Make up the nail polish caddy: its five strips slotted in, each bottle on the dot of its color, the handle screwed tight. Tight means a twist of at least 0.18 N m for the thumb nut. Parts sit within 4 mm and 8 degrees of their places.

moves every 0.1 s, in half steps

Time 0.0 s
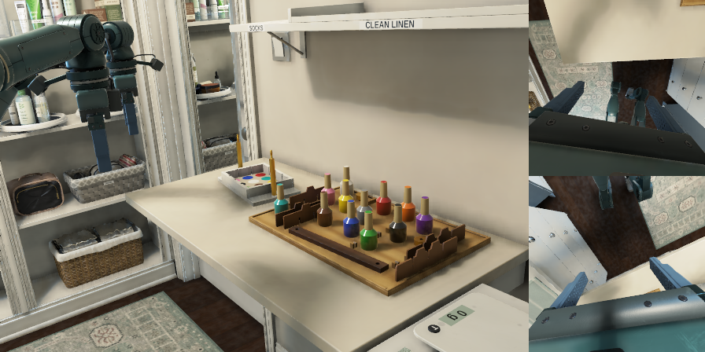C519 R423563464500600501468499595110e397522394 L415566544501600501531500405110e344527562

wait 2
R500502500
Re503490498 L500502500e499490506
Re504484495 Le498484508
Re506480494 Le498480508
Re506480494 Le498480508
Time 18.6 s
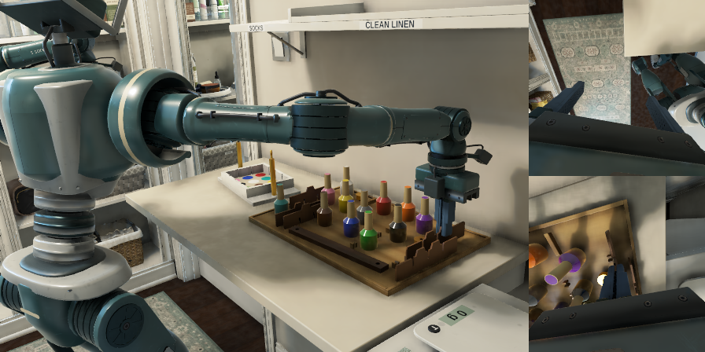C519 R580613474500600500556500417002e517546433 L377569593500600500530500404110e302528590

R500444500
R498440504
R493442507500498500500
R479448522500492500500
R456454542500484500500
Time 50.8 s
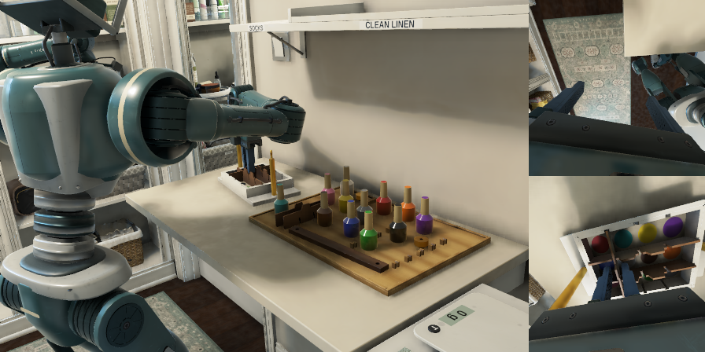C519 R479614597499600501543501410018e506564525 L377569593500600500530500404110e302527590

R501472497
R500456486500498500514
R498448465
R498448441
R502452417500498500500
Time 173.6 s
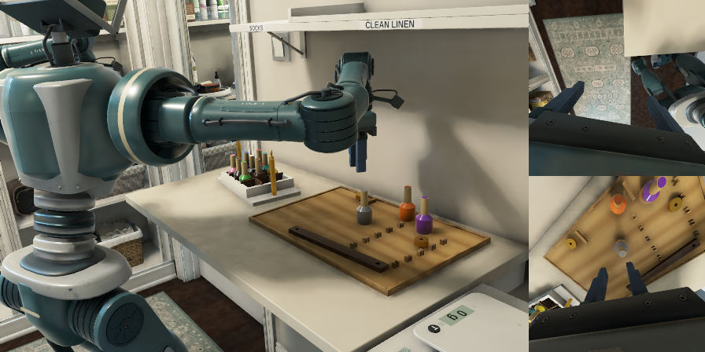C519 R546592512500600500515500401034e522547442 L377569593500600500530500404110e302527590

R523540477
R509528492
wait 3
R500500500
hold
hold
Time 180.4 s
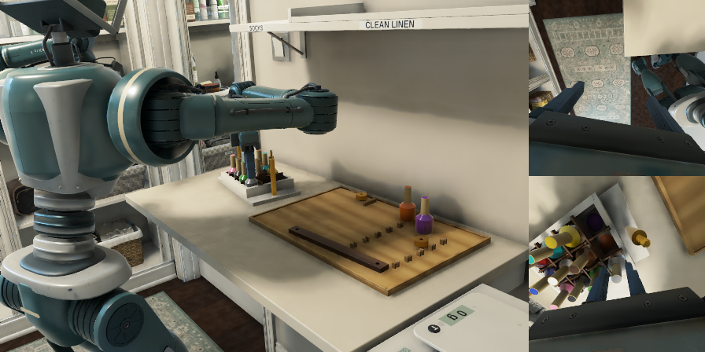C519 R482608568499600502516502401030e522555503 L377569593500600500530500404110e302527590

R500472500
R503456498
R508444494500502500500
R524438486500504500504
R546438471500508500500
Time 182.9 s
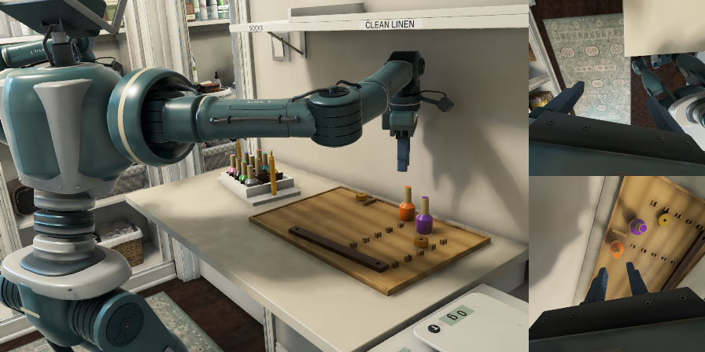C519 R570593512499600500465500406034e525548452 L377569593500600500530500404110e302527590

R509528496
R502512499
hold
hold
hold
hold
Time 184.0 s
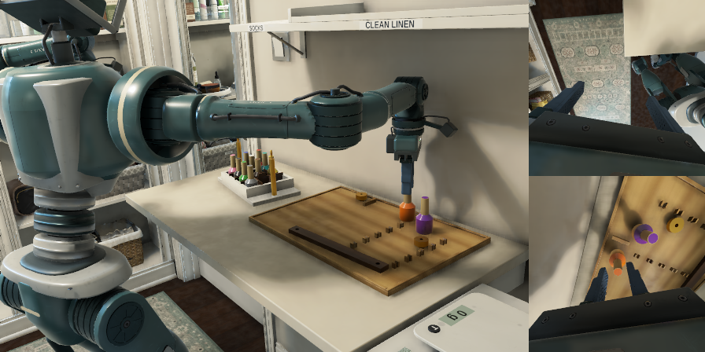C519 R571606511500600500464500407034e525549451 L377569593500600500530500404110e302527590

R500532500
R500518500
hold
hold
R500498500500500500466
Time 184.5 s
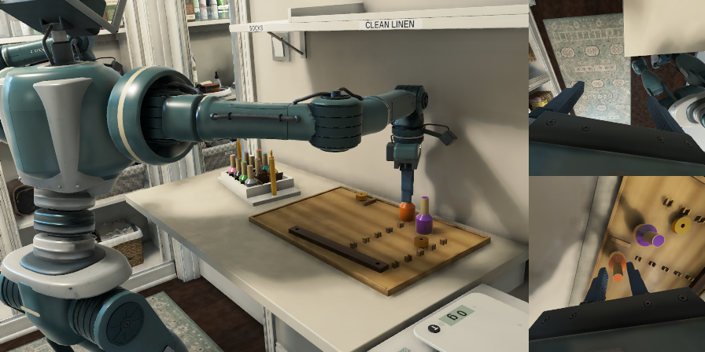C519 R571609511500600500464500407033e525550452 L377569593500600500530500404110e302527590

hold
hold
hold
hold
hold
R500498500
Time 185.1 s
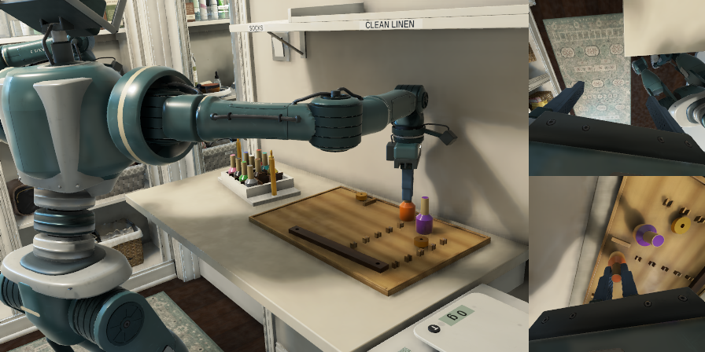C519 R571609511500600500464500407015e525550452 L377569593500600500530500404110e302527590

R498484501
R495470503
R481466515500498500500
R462470530500494500500
R439472549500488500500
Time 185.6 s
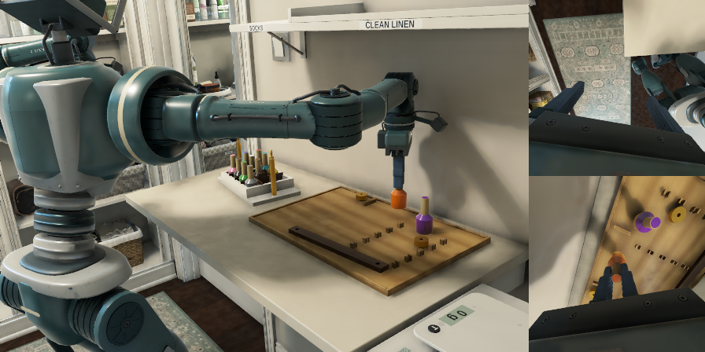C519 R566602516500600500467500405015e525549452 L377569593500600500530500404110e302527590

R422474560500486500500
R416478569500484500500
R416480572501484502500e508494533 Le502500499
R417482573501484502500
R420484574501486502500
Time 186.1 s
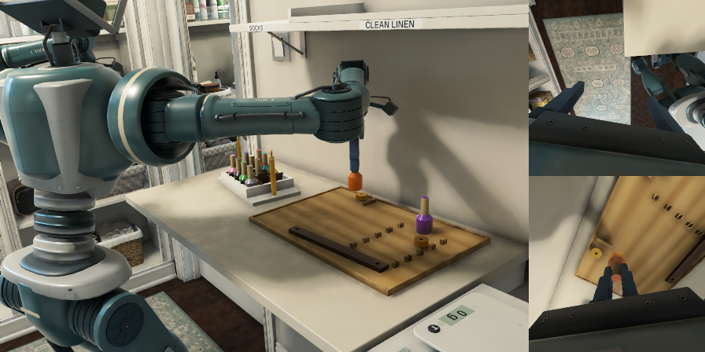C519 R546596532500600500480500402015e527548459 L377570593500600500530500404110e302527590

R420486578501484502500
R422488582500484500500
R424490580500484500500
R425490582500486500500
R424490580503486501500e494492581
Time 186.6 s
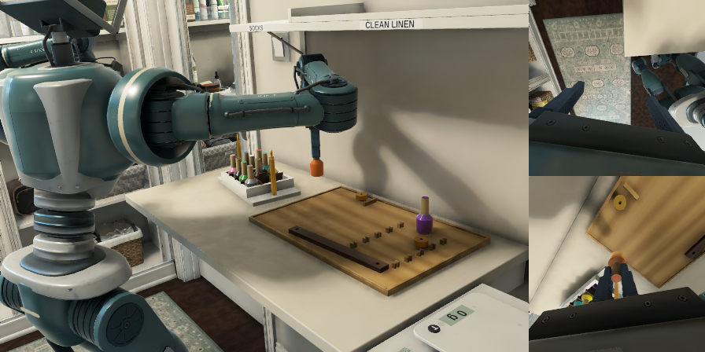C519 R523593556500600500495500400015e528548479 L377569593500600501530500404110e302527590

R420492578503484501500
R416496572500484500500
R410498563500484500500
R408500546503486501500
R408504528503488501500
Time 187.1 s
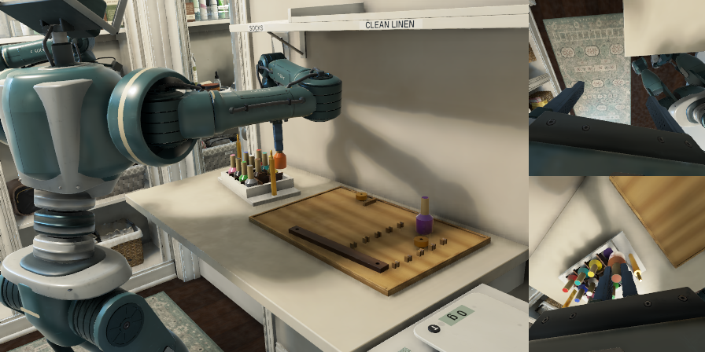C519 R499592572500600501509501400015e524547499 L377569593500600500530500404110e302527590

R430510514500490500500
R456512503
R480508499
R494504499501498502500
R500500500
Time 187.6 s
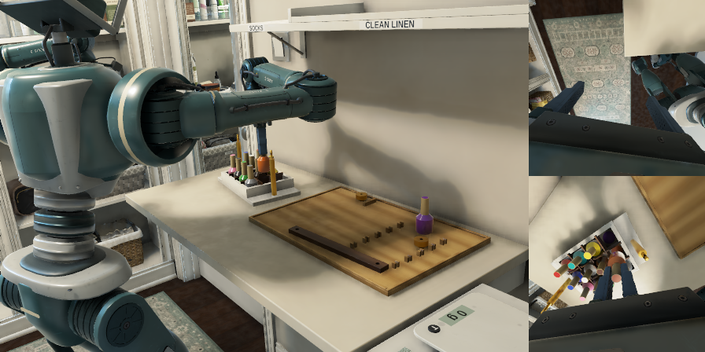C519 R491595573499600501514501401015e522548504 L377569593500600500530500404110e302527590

hold
hold
R502514499503500501500
R501530497504500502500
R501540497
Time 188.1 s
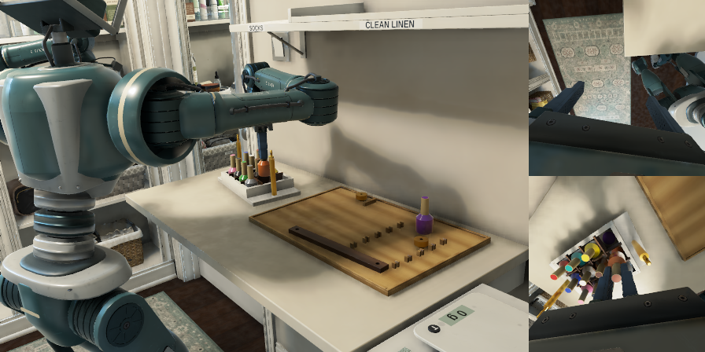C519 R491598573498600503514503401015e523550503 L377569593500600500530500404110e302527589

R500540500
R500538500
R500534500
R500528500
R500520500
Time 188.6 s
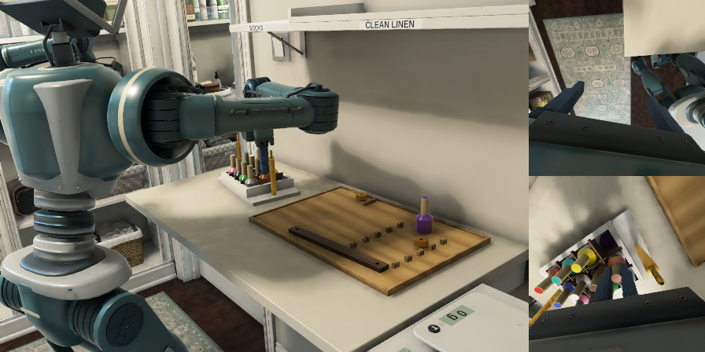C519 R491607573498600503514503401015e523554502 L377569593500600500530500404110e302527589

R500512500
hold
hold
hold
R500500500
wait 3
R500500500500500500515
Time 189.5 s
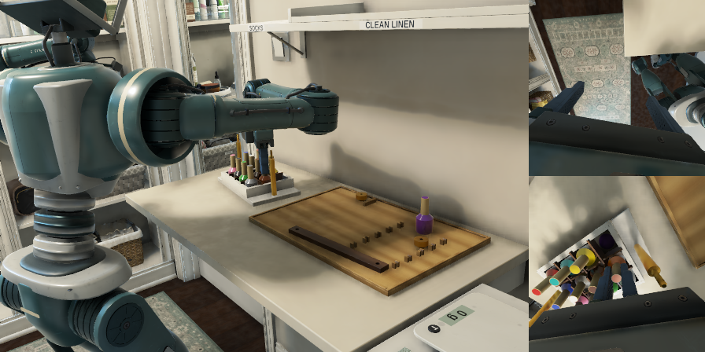C519 R491608573498600503514503401015e523555502 L377569593500600500530500404110e302527589

hold
hold
hold
R500494500
R500480500
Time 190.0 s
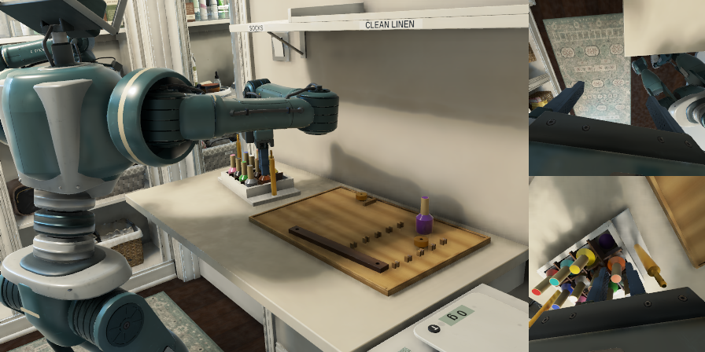C519 R491608573498600503514503401030e523555502 L377569593500600500530500404110e302527589

R500462500
R500448500
R501440502
R500438500
R502442499
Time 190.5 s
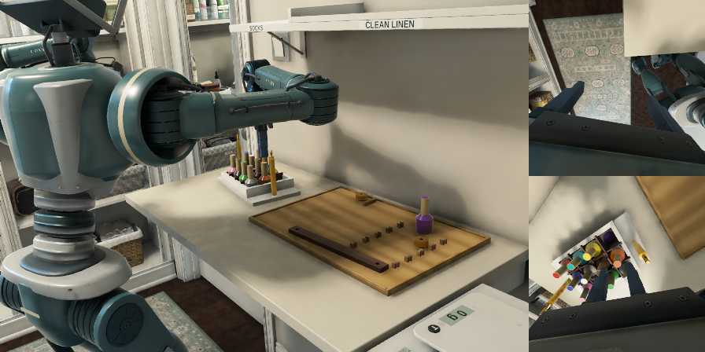C519 R491594573498600503514503401030e523549503 L377569593500600500530500404110e302527589

R506454494
R518468483500500500504
R539480464
R556490447
R570496436
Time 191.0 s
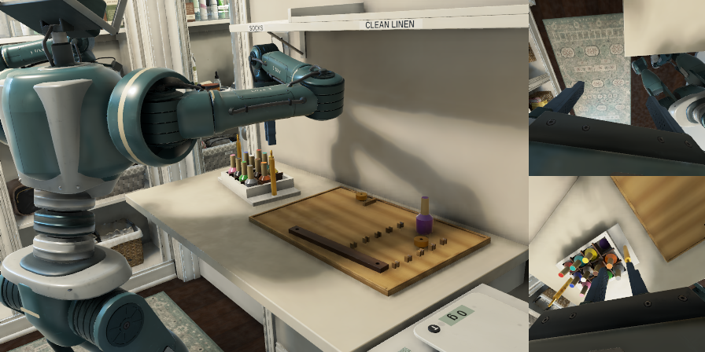C519 R499586566498600503514504401034e526546495 L377569593500600500530500404110e302527589

R577498428
R579500427497500499500
R579502427
R579504427
R578506426
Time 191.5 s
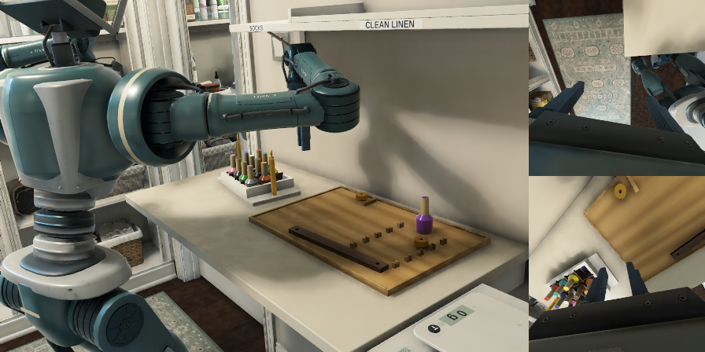C519 R519586547499600503514503401034e529547472 L377569593500600500530500404110e302527589

R578508426
R579508427497500499500
R579508427
R579508427
R579510427
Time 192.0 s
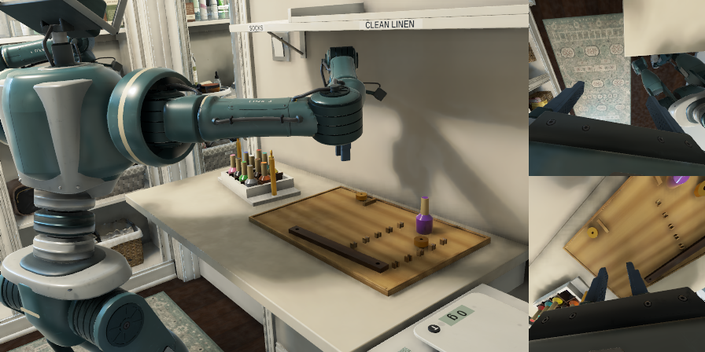C519 R541588527499600502514502401034e526547453 L377569593500600500530500405110e302527589

R577510428499500498500
R579512427
R577514428
R579516427
R576516430497500499500
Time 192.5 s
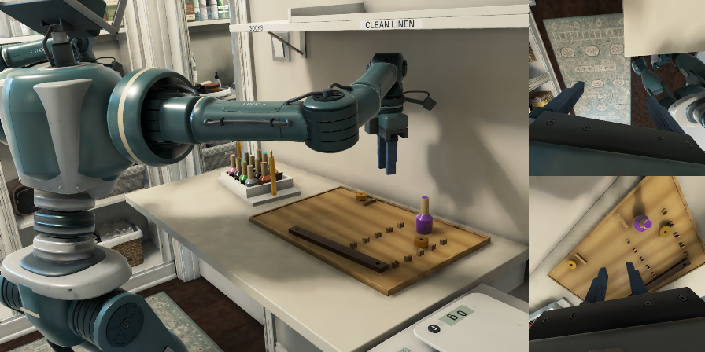C519 R559591509499600501514501401034e522547443 L377569593500600500530500404110e302527589

R573518434
R561520444
R541520460
R523514477
R510508491
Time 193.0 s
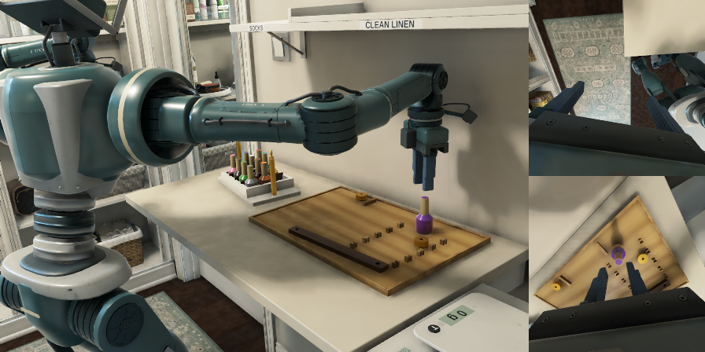C519 R575596494499600500514500401034e522548441 L377569593500600500530500404110e302527589

hold
hold
hold
hold
R500514500
R500530500
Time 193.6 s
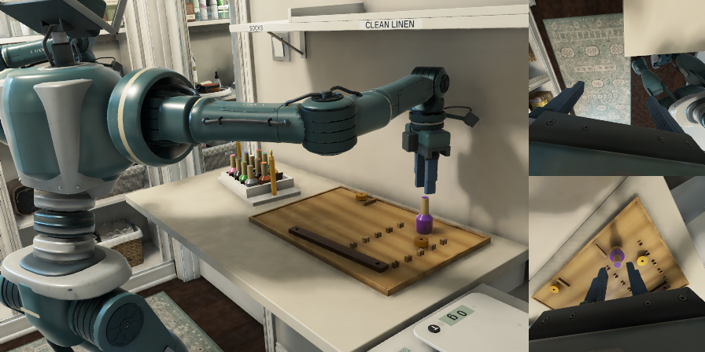C519 R576599494500600500514500401034e521548441 L377569593500600500530500404110e302527589

R500542500
R500544500
R500540500
R500532500
R501516502
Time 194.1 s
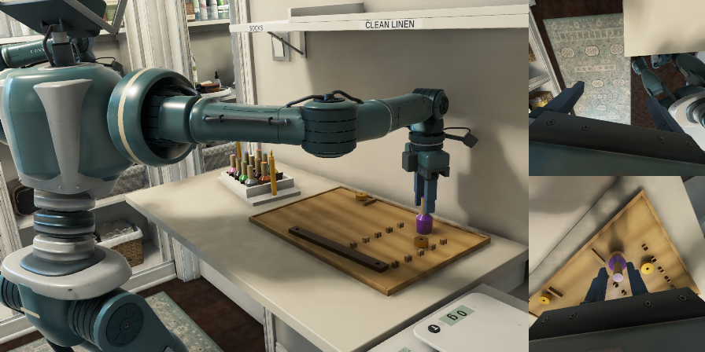C519 R576609494500600500514500401034e521549441 L377569593500600500530500404110e302527589

R500506500
hold
R500500500500500500466
hold
hold
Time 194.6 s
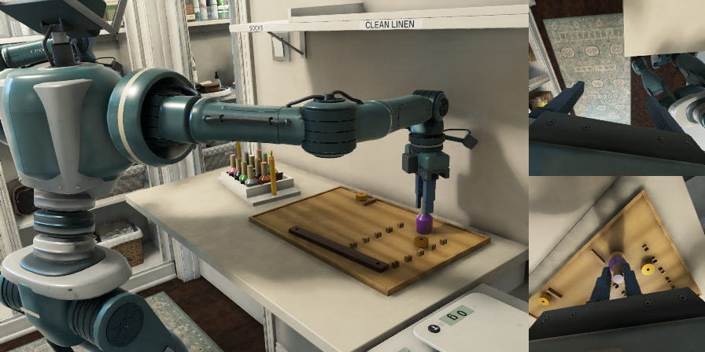C519 R576609494500600500514500401017e522549441 L377569593500600500530500404110e302527589

hold
hold
hold
R500496500
R500482500
R500466500
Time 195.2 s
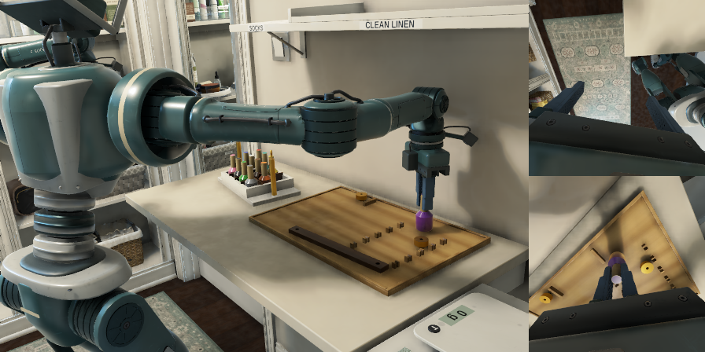C519 R576608494500600500514500401015e521549441 L377569593500600500530500404110e302527589

R495460503
R491462511
R476468528
R458476548
R440480565e505494511
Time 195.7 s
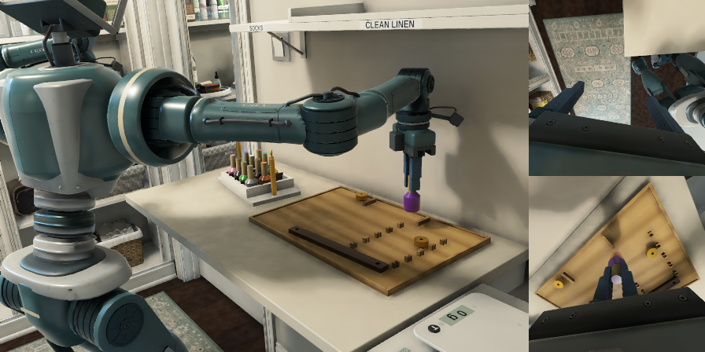C519 R571599500500600500514500401015e522548442 L377569593500600500530500404110e302527589

R434484574e508494519 Le502496499
R430486579
R430486579
R429488577
R429490577
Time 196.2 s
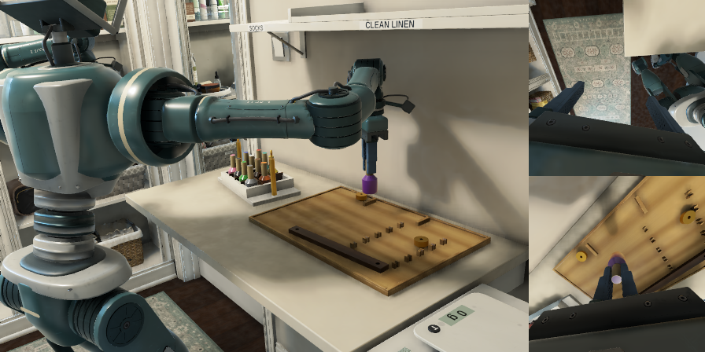C519 R552595520500600500514500401015e525548450 L377569593500600501530500404110e302527589

R430492579
R430492579502500499500
R430492579e511498560
R430492579e509494567
R430494579
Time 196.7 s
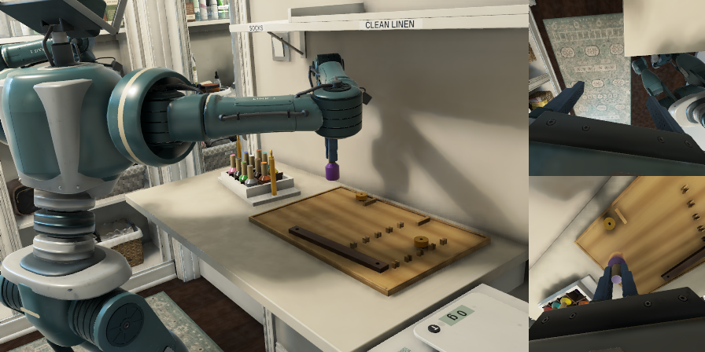C519 R531592543500600500514500401015e528548466 L377569593500600500530500404110e302527589

R429496577
R429498577
R430498579
R430498579
R430500579
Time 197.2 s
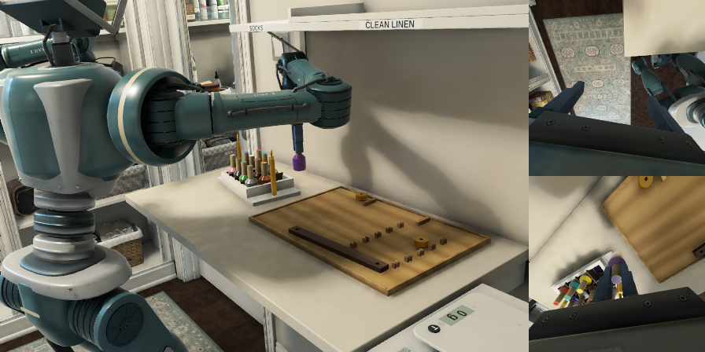C519 R514592562500600500514500401015e527548489 L377569593500600500530500404110e302527589

R434504574503500501500
R441508566
R458510548e482496548
R471510529
R487506513
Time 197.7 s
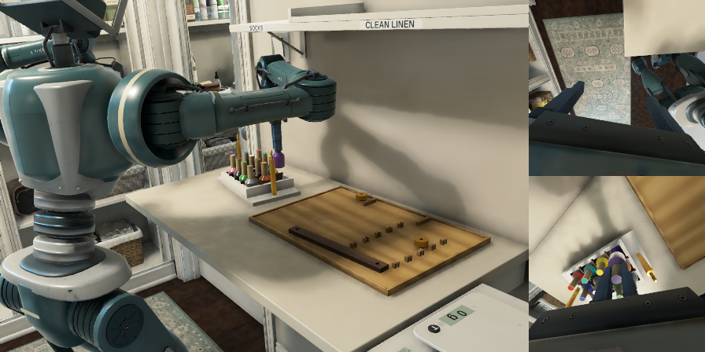C519 R500594578499600501514501401015e522548505 L377569593500600500530500404110e302527589

hold
hold
hold
hold
R500514500501500502500
R501530497502500503500
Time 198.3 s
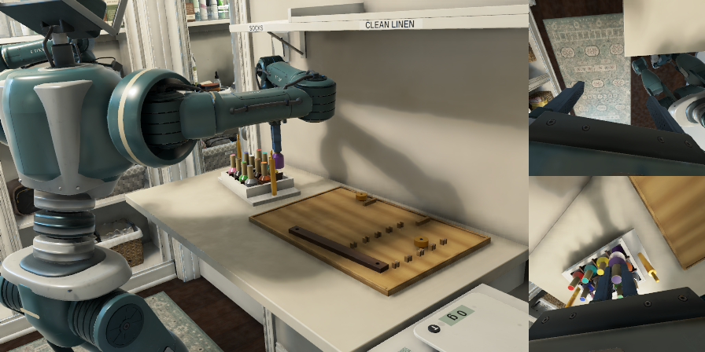C519 R500595578499600502514502401015e522549505 L377569593500600500530500404110e302527589

R501540497
R500542500
R498540501
R500536500
R500530500
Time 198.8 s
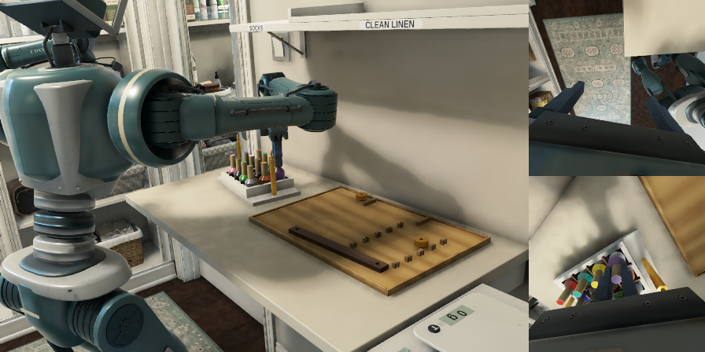C519 R500606578498600502514503401015e522554504 L377569593500600500530500405110e302527589

R500522500
hold
hold
hold
R500500500
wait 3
R500500500500500500515
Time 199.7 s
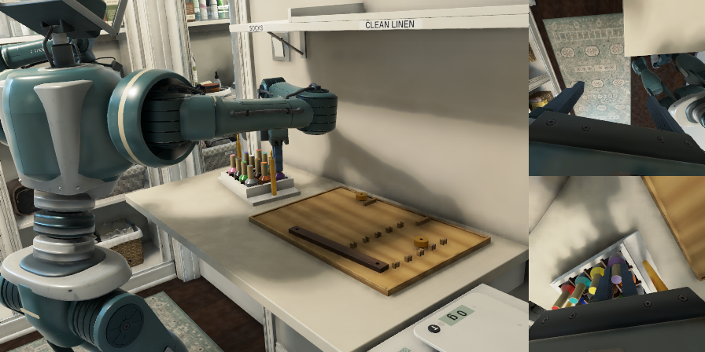C519 R500608578498600502513503401015e522555504 L377569593500600500530500405110e302527589

hold
hold
hold
R500494500
R500478500
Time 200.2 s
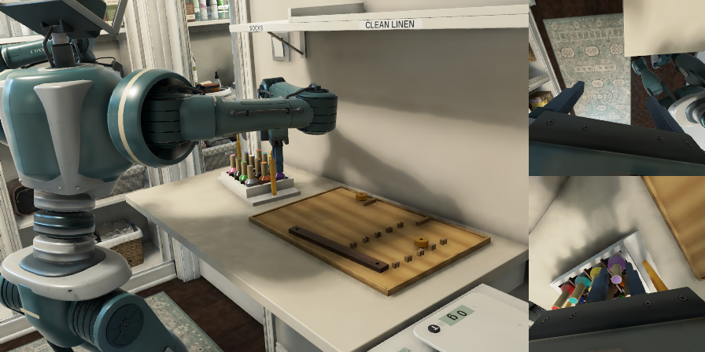C519 R500608578498600502514503401030e522555504 L377569593500600500530500405110e302527589

R501456494500496500510
R504434481500486500500
R506424467500476500500
R509432453500468500500
R512448446500464500500
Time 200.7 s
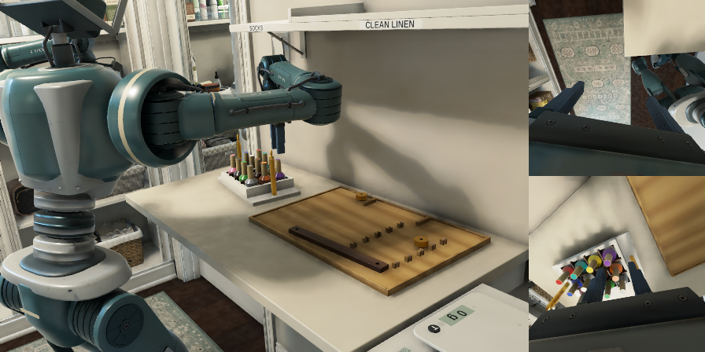C519 R502592571498600502529503404040e525548498 L377569593500600500530500404110e302527589

R514460445500462500500
R511470444499460498500
R511476444499460498500
R512480443500462500500
R512486443498462501500
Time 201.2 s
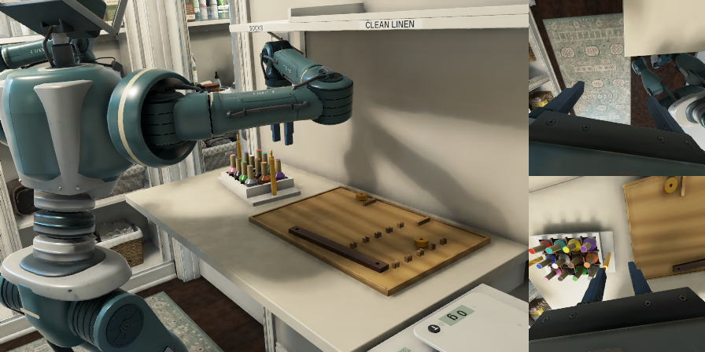C519 R505584556498600502561503421040e528546484 L377569593500600500530500405110e302527589

R512490446497462499500
R512492446499462498500
R511494444500460500500
R511496444500460500500
R512498446500462500500
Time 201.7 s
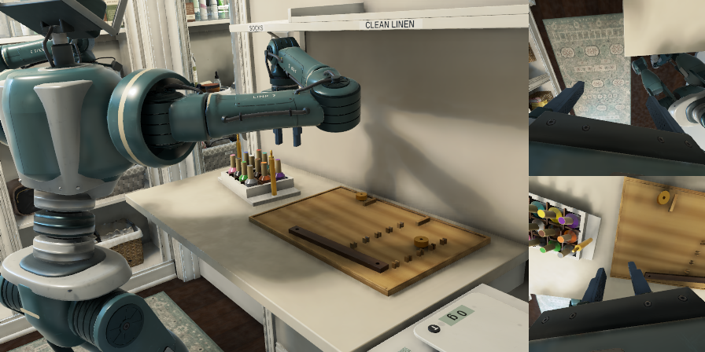C519 R508582541499600502586502448040e528546470 L377569593500600500530500405110e302527589

R512502446500462500500
R512504443498462501500
R512506443497462499500
R511510444499460498500
R511512444500460500500
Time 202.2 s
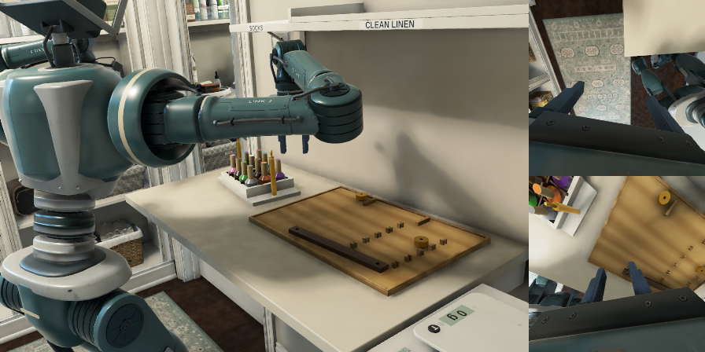C519 R511583526499600501598501482040e526547454 L377569593500600500530500405110e302527589

R511514444500462500500
R512516446500462500500
R512520446500460500500
R511522444500460500500
R512526443499462498500
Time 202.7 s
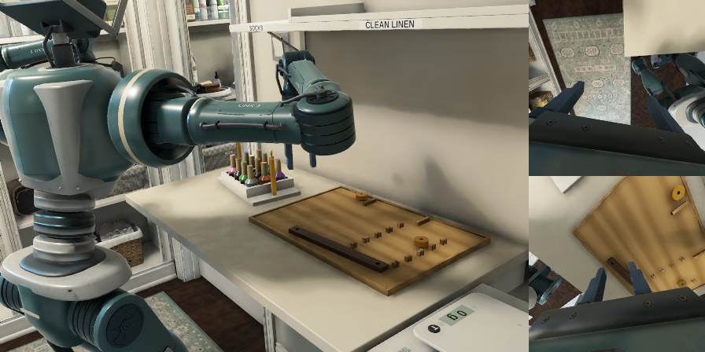C519 R514588511499600501598500518040e519546436 L377569593500600500530500405110e302527589

R512532443499462498500
R511538444498460501500
R511544444498460501500
R512556446500462500500e459496450
R511570452500466500500
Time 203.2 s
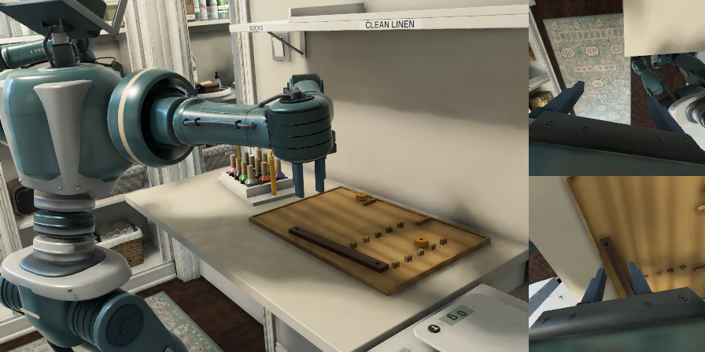C519 R517599496500600500586500551040e508544421 L377569593500600500530500404110e302527589

R509572463500472500500
R503558476499484498500
R502536492500494500500
R501516497500498500500
hold
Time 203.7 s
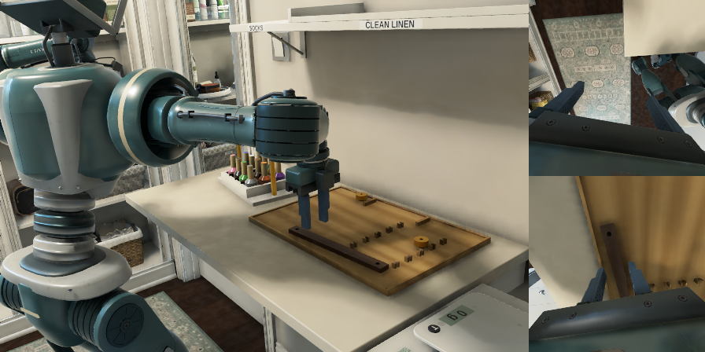C519 R518612491500600500578500563040e505543418 L377569593500600500530500405110e302527589

hold
hold
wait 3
R500510500
R501522497
R501532497500502500500
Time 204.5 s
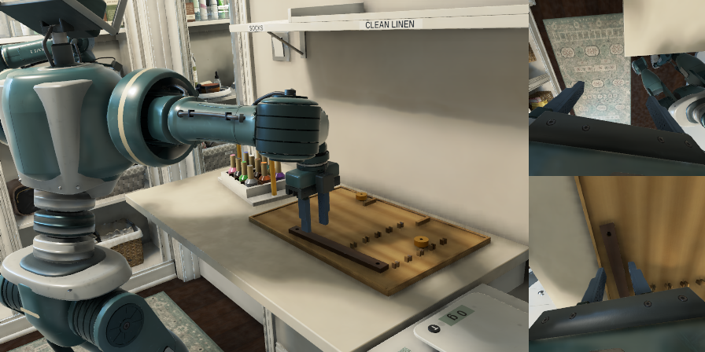C519 R518614491500600500578500563040e505543418 L377569593500600500530500405110e302527589

R501536497
R501532497
R501522497
R500512500
hold
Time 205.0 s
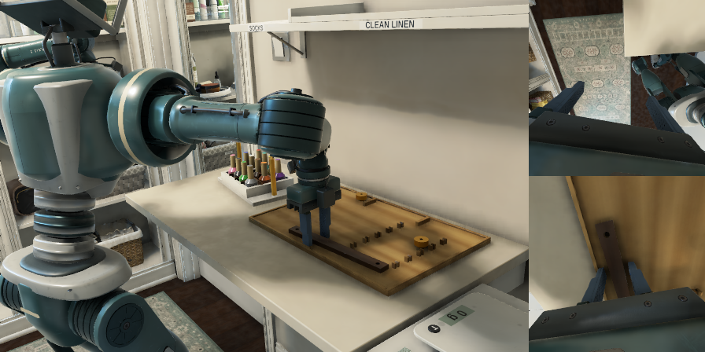C519 R518621490500600500578500562040e506543419 L377569593500600500530500404110e302527589

hold
R500500500500500500460
hold
hold
hold
